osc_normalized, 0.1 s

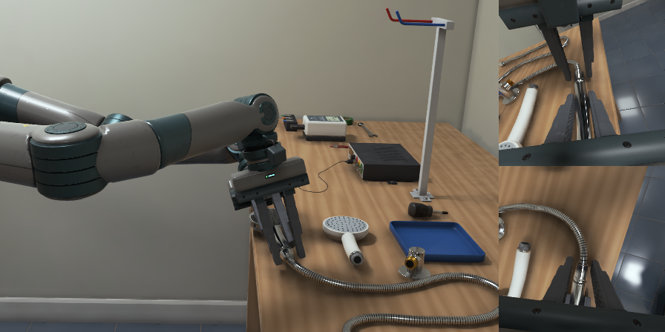R 769 -400 33, 25 -18 -95, -97 0 -26, 33. L 771 -331 24, 13 -85 -50, -96 2 -27, 25. Camera 495 -1458 529, 18 94 -29, 98 -17 4

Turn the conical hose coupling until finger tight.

[0.005, -0.002, -0.004, -0.018, -0.228, 0.033, 0.49, 0.000, 0.000, 0.000, 0.000, 0.000, 0.000, 1.00]
